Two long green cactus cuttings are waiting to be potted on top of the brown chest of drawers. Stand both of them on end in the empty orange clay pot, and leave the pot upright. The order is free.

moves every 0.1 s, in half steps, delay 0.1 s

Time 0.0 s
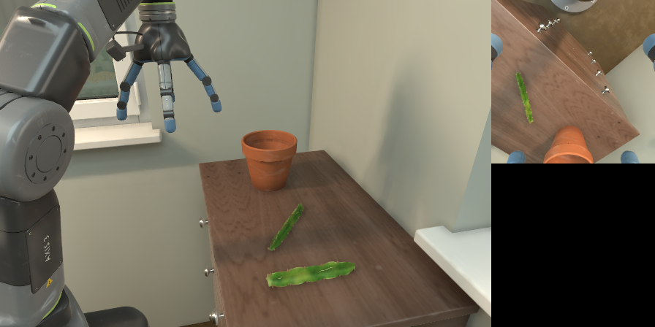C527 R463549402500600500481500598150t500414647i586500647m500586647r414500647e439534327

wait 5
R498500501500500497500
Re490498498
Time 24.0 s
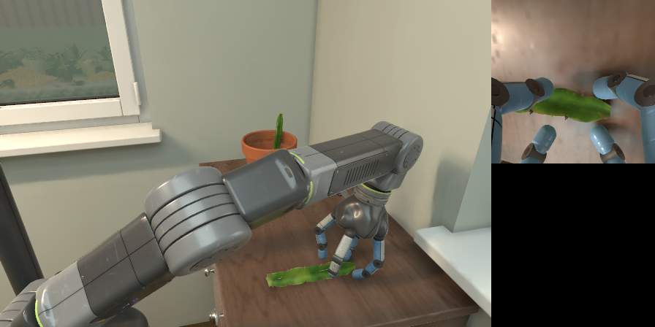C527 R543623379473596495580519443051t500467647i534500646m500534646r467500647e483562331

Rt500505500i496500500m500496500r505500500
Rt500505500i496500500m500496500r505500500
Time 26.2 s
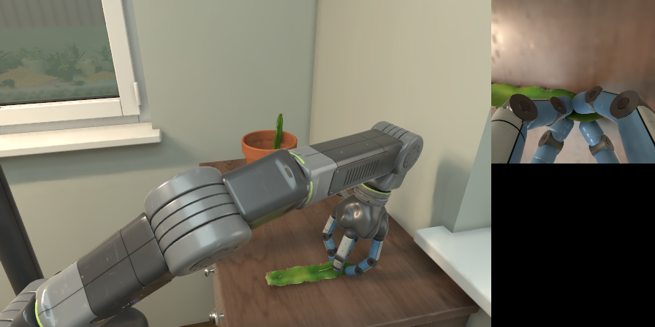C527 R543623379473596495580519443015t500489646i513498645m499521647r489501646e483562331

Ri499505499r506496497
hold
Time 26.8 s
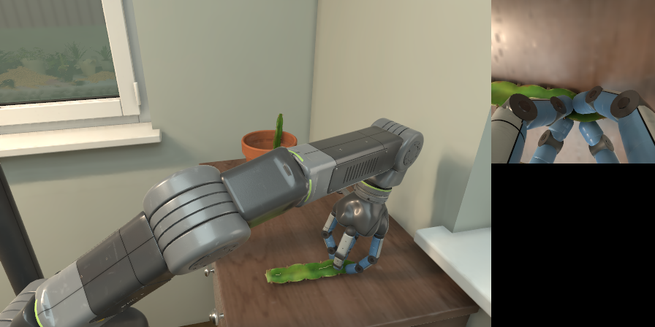C527 R543618379477597495580516443013t500490646i513499645m499519646r489501646e482560331

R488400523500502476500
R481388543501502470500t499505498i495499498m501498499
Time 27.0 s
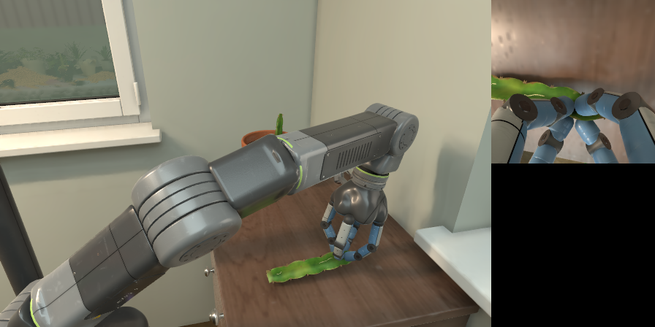C527 R542608381484599495581510442007t500490646i512501645m498513644r489500646e479556332

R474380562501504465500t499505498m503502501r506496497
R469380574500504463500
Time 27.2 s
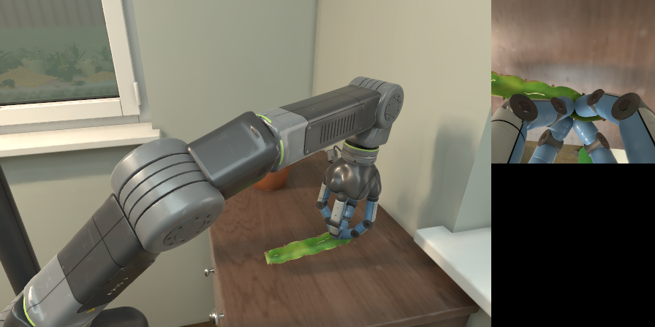C527 R541600386493600496581503442007t500490646i511500644m499513644r489500646e473551334

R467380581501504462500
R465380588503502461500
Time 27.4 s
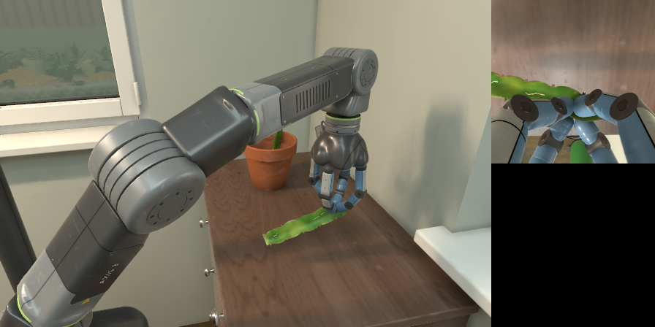C527 R538589393505600496580494441007t500490646i511500644m499514644r489501646e468547337

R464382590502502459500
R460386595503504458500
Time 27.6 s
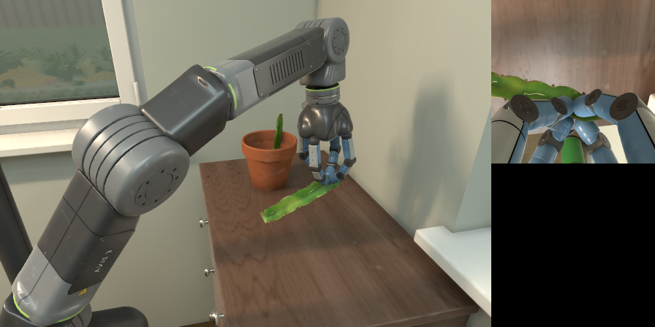C527 R535578401518598497578484440008t500490646i511500644m499514644r489501646e463544341

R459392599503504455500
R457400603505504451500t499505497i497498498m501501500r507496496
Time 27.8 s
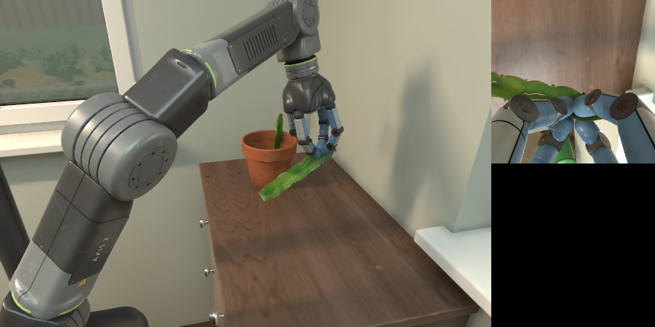C527 R531566413535594497573471438008t500490646i511500644m499514644r489501646e459542346

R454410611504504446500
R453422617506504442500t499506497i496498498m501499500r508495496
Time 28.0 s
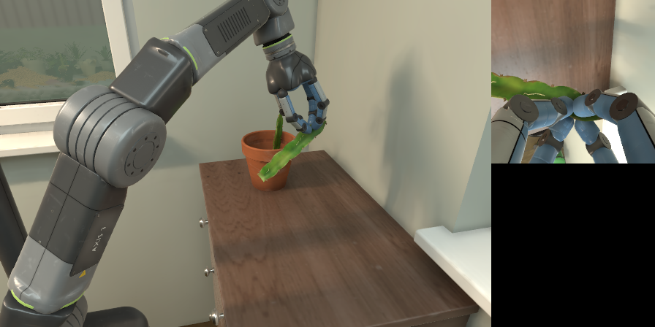C527 R528559420546589498568463437008t500491646i510499644m499514644r489501646e455541350

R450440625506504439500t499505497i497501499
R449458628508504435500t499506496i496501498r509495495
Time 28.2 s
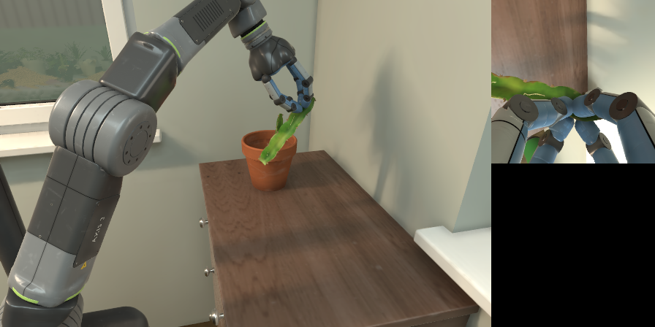C527 R524553431562579498559452436008t500490646i510499644m499514644r489501646e452541356

R448478632508504433500t499507496i495501498m501497499r510495495
R449492631509502431500t499507496i495501497r510494494
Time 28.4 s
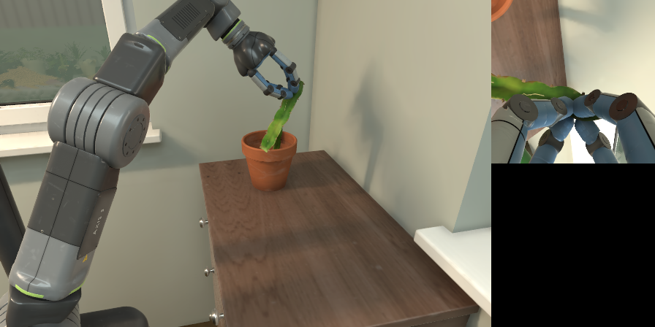C527 R519549446580560499544440433007t500491645i510499644m499514644r490501646e448541361

R452502626508502435500t499506497
R456504612507500441500t499506497
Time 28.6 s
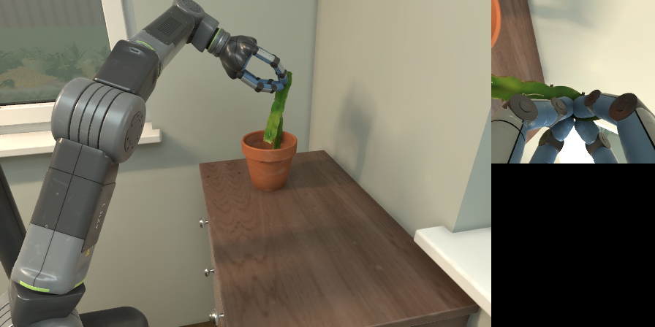C527 R515549458590543500531434431007t500491645i510499644m499514644r490501645e447543368

R467504587506500455500t499506497r509494495
R476504558505500469500
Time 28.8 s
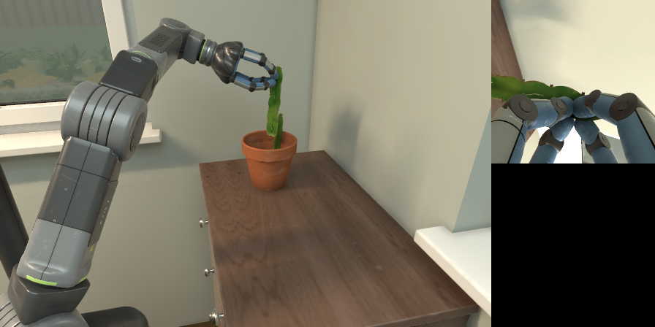C527 R512549465595530501522432430007t500491645i510499643m499514644r490501645e445546374

R488502529503500482500t499505498i496500498m501500500r508494496
Rt499503498i498500499m501501501r506495497
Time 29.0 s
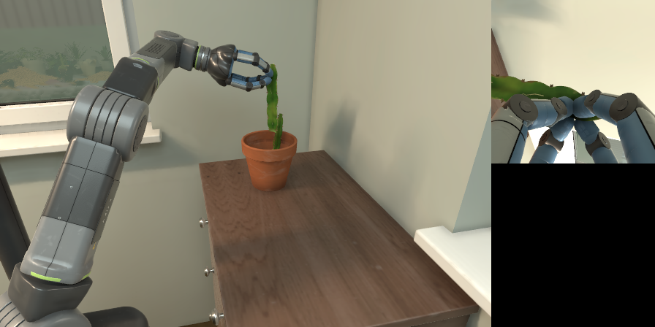C527 R511549468597525501518432429007t500490646i510499643m499514644r489501646e445547377

Rt499503498
Rt499505497m501500500r507495496
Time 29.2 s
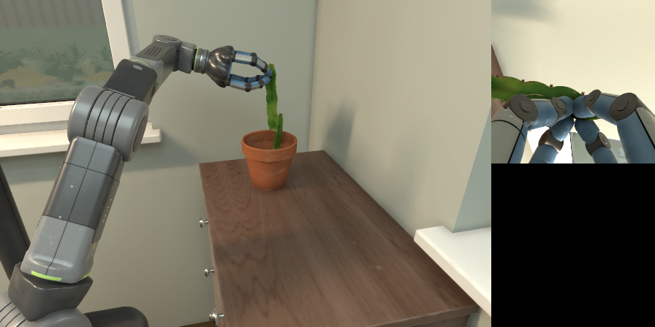C527 R511549468597524501518432429009t500490645i510499644m499515645r489500646e445547377

Rt499505497i498501499
hold
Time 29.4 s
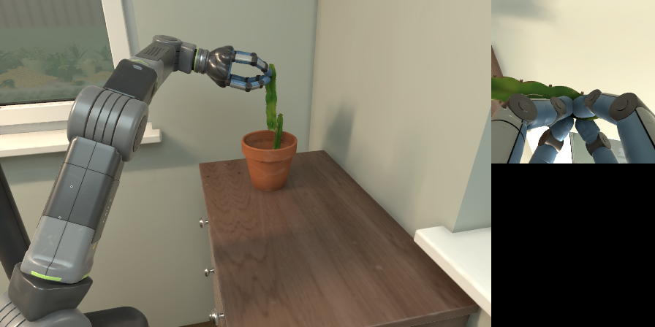C527 R511549468597524501518432429008t500490645i510499644m499514645r489500646e445547377

hold
R506514500500500506500
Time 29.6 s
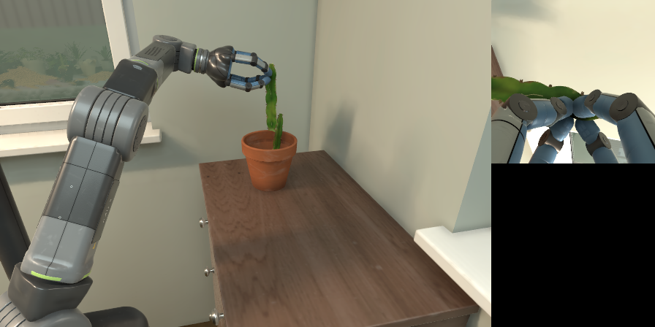C527 R511549468597524501518432429008t500490645i510500644m499514645r489500646e445547377

R511532501499502511500
R520558501499504520500
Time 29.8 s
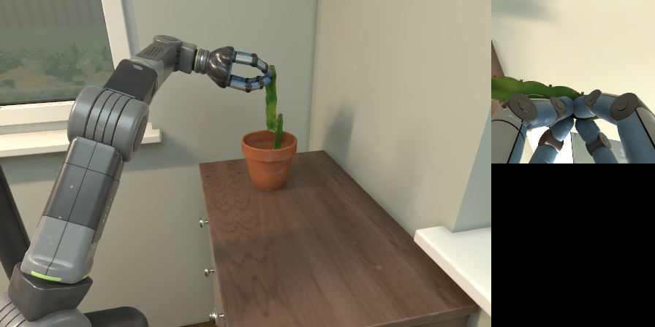C527 R512552468596527501520432429008t500490645i510500644m499514645r489500646e446548377

R524578500498504525500
R530592501496504530500
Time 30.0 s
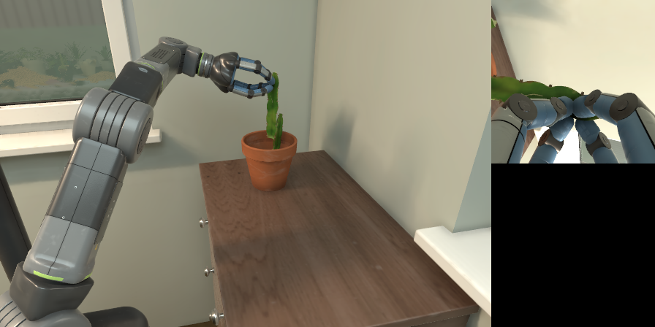C527 R514558468594534499524433430008t500490645i510500644m499514645r489500646e447549378

R530594501498504531500
R530588501498506528500
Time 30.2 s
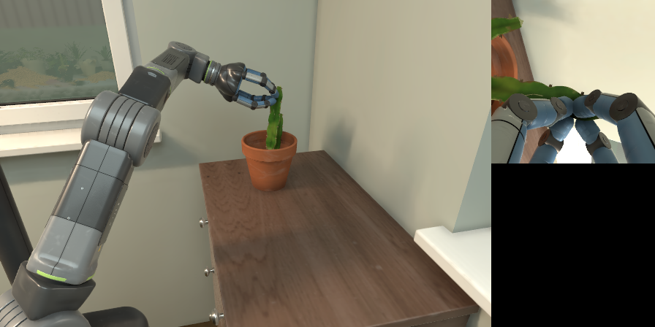C527 R517567468590543497529435430008t500490645i510500644m499514645r489500646e450551379

R527582501498506525500
R525576502498504523500t499504498i497500499m500500499r506496497
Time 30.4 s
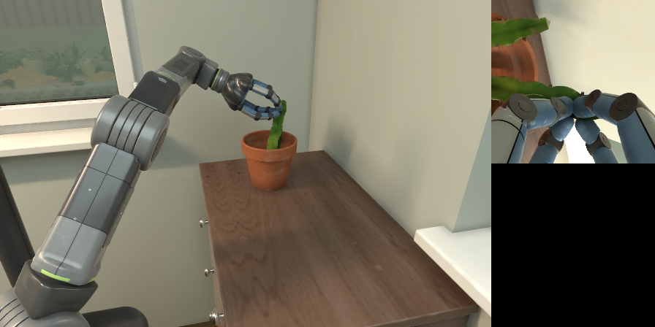C527 R519577468585552495534437430008t500490645i510500644m499514645r489500646e453554381

R523568502499504520500
R515556503499502514500
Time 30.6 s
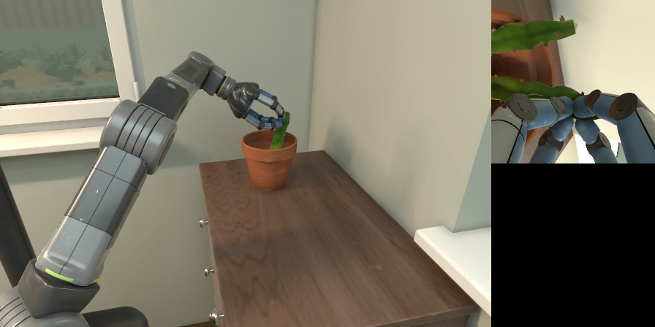C527 R521582468583556494536439430008t500490645i510499644m499515644r489500646e455556382

R510548502499502508500
R507534499500500506500i498501499r508496496
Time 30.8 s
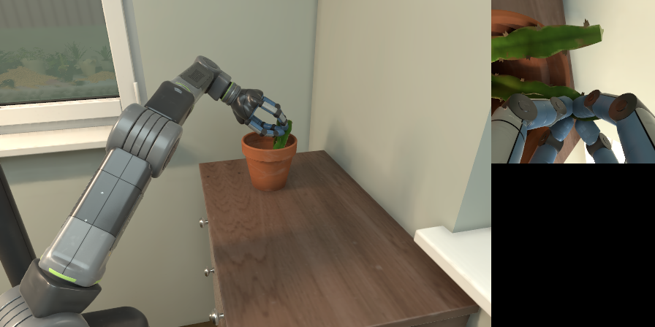C527 R522588468580559493538440429009t500490645i510499644m499515644r489500646e456557382

R504524499
hold
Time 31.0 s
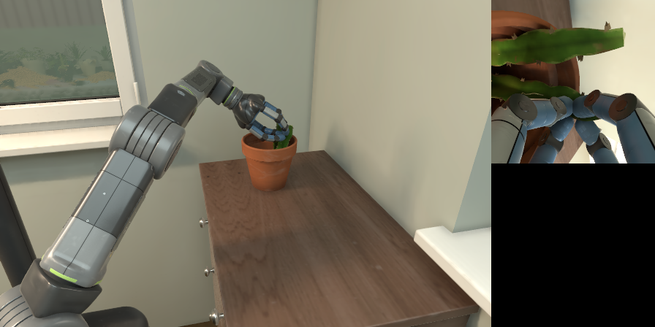C527 R523589468580560493539440430008t500490645i510500644m499515644r490501646e457558382

hold
hold
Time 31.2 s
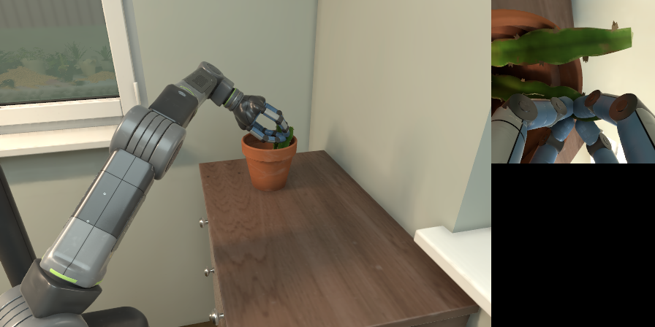C527 R523589468580560493539440430008t500491645i510500644m499515644r490501646e457558382

Rt500502499i499500499r504497498
Rt500499500i500499500r500499500
Ri501500500m500501500r499500500
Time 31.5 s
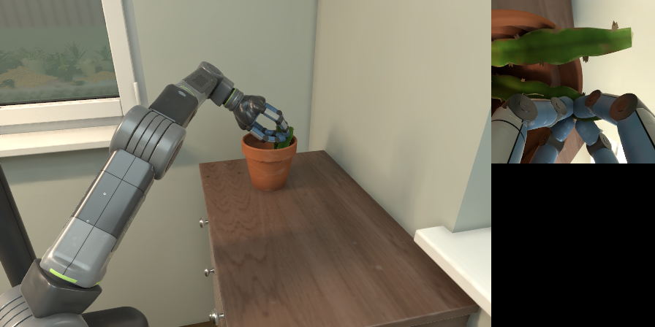C527 R523589468580560493539440430009t500490645i510500644m499515644r489501646e457558382

R500502500t500498500i502500500m500502500r498500500
Rt500498500i503500500m500503500r497499500
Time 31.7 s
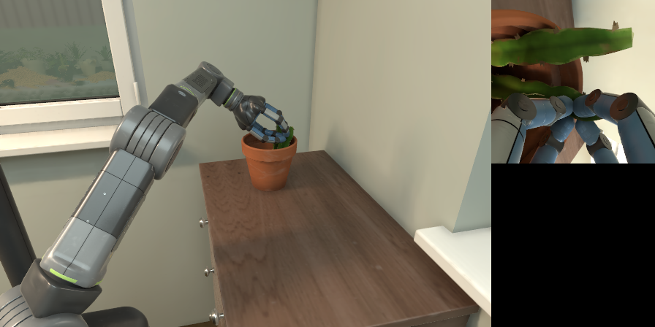C527 R522590468580560493539440430011t500489645i512500644m499516644r488502646e457558382

Rt500497500i503500500m500504500r497499500
Rt500488500i510500501m500510501r489499500
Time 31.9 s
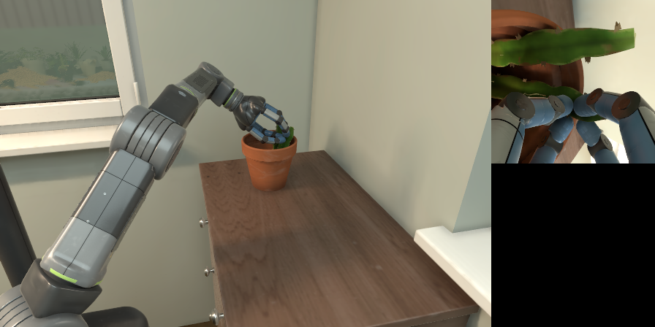C527 R523590468580560493539440430014t500488645i513500644m499517644r487501646e457558382

Rt500486501i513500502m501513502r487499501
Rm501510502
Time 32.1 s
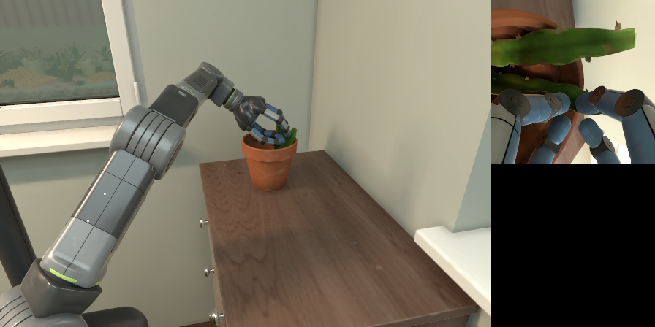C527 R523590468580560493539440430029t500479646i519500645m499524645r480501646e457558382

Ri507500502m501505502r493499501
Ri504500501m500500501
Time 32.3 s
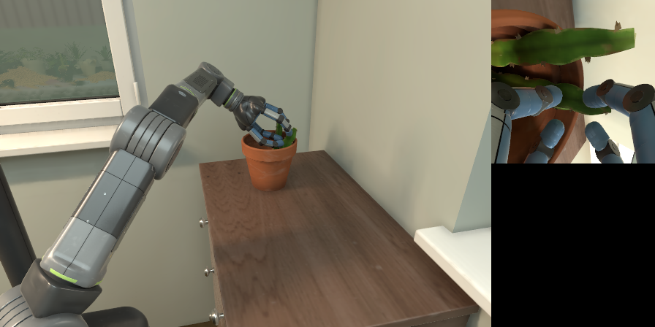C527 R523590468580560493539440430039t500474646i526500646m500529647r473500647e457558382

Rt500499500m500498500
R496496501m500498500
R489488502
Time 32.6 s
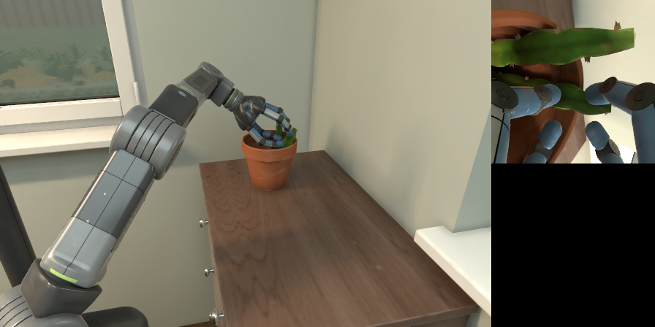C527 R522590468580560493539440430038t500473646i527500646m500528647r473500647e457558382

R476472502t500498500i501500500m500501500r498500500
R463454503m500501500
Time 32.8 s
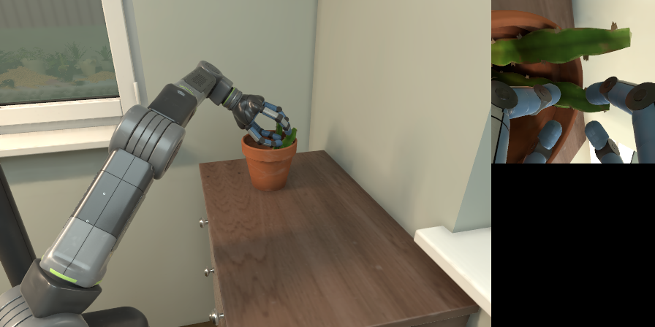C527 R520587468580560493539440430039t500472646i527500646m500528647r472500647e456557382

R451436505t500494500i506500500m500505500r494500500
R444426506500502500500m500505500
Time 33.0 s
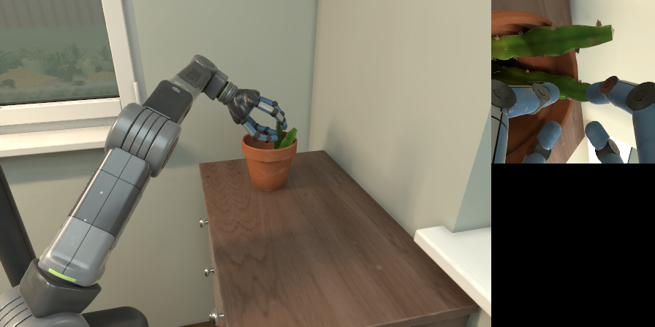C527 R515581469580560493539441430044t500469646i530500646m500530647r470500647e454556383

R441418506t500495500i506500500m500505500r495500500
R439414505t500493500i508500500m500508500r492500500
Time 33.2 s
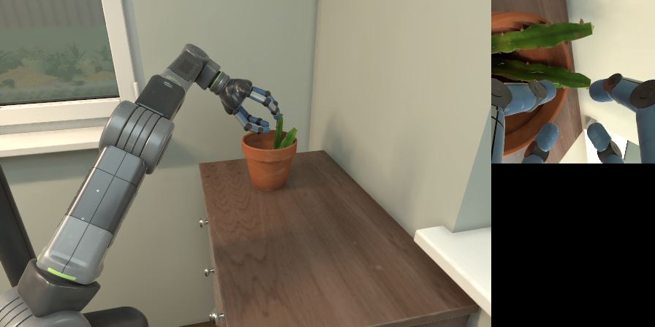C527 R510573469580560493538441429050t500466646i533500646m500533647r467500647e451556384

R439410505t500496500i505500500m500505500r495500500
R439412505t500492500i509500500m500509500r491500500
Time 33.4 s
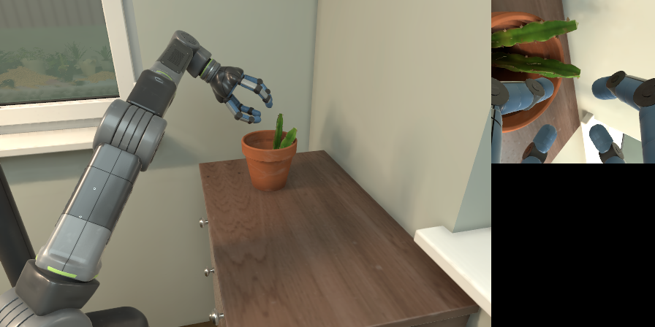C527 R505567470580560493539441429057t500463646i537500646m500536647r463500647e447556387

R447424503t500497500i504500500m500504500r496500500
R460444503t500492500i508500500m500508500r492500500
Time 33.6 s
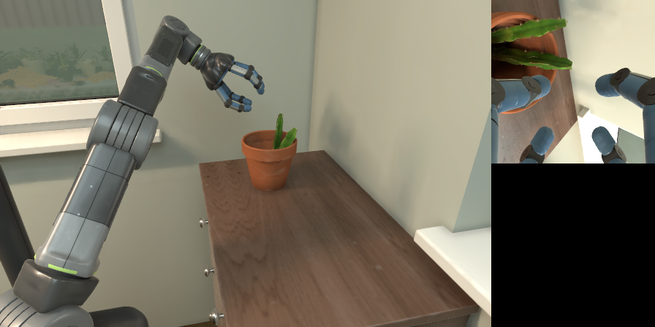C527 R500559470580560493539441429065t500460646i540500646m500540647r460500647e442558391

R477466501t500493500i507500500m500507500r493500500
R490484501
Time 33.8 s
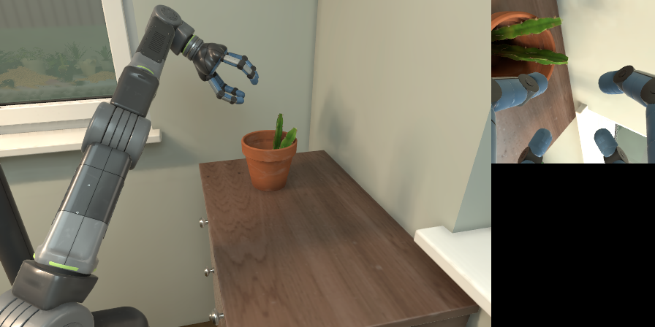C527 R497555470580560493539441429072t500455646i544500646m500544647r456500647e439560394

hold
hold
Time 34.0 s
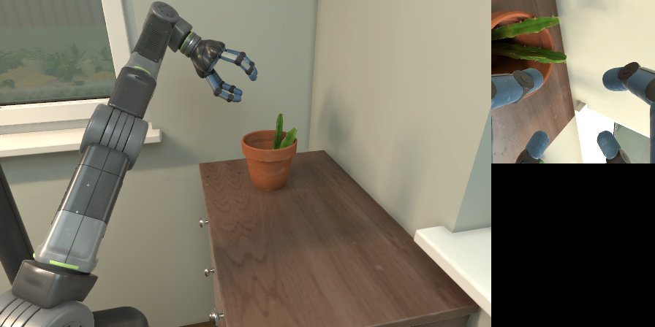C527 R497554470580560493538441429077t500453646i547500646m500546647r453500647e438560394

hold
hold
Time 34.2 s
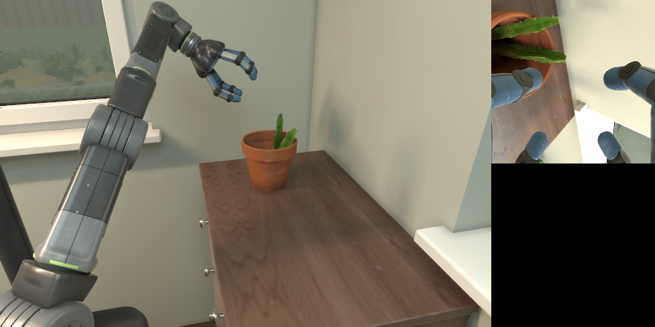C527 R497555470580560493538440429078t500453646i547500646m500547647r453500647e438560394

hold
hold
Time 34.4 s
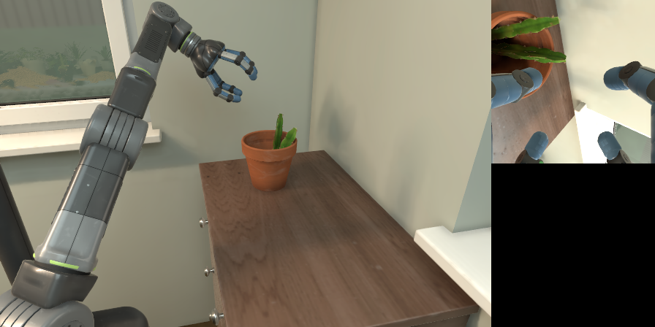C527 R497555470580560493538440429078t500453646i547500646m500547647r453500647e438560394

hold
hold
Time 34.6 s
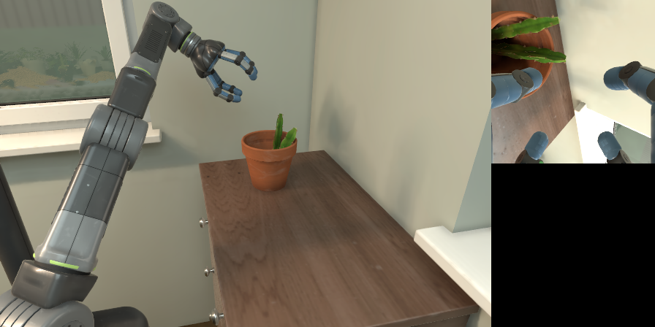C527 R497555470580560493538440429078t500453646i547500646m500547647r453500647e438560394

hold
hold
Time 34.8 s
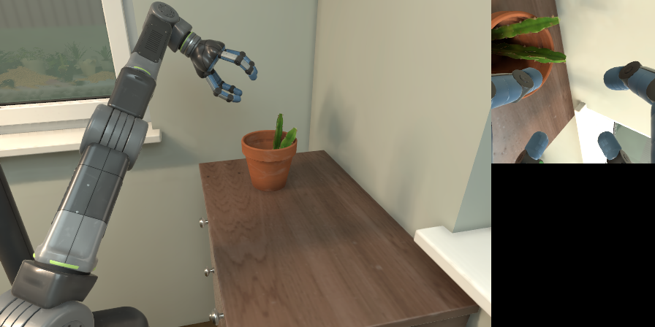C527 R497555470580560493538440429078t500453646i547500646m500547647r453500647e438560394

hold
hold
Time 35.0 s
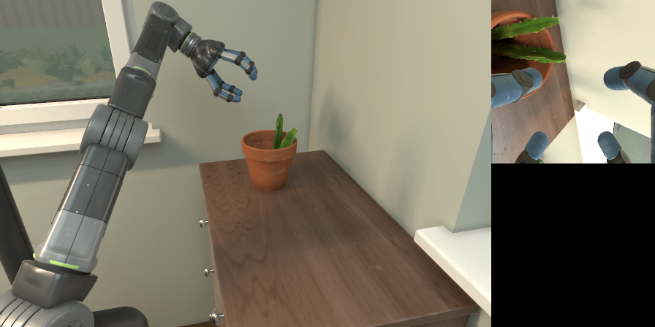C527 R497555470580560493538440429078t500453646i547500646m500547647r453500647e438560394

hold
hold
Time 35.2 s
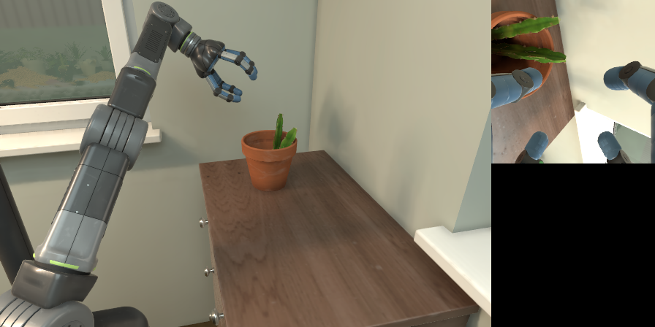C527 R497555470580560493538440429078t500453646i547500646m500547647r453500647e438560394

hold
hold
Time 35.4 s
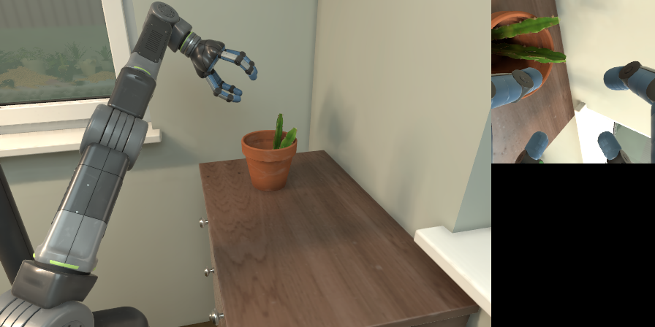C527 R497555470580560493538440429078t500453646i547500646m500547647r453500647e438560394

done
